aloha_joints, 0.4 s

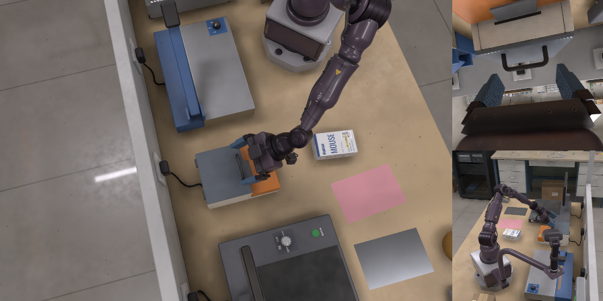R joints -43 52 -31 92 -49 32 113, 524 70 972, 55 -54 -64, 71 71 1, 94. Camera 747 158 1879, -25 -15 -96, -50 86 -1
[-0.754, 0.911, -0.537, 1.598, -0.850, 0.552, 1.965, 1.00]

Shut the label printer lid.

[-0.858, 0.709, -0.526, 1.672, -0.818, 0.708, 1.887, 1.00]
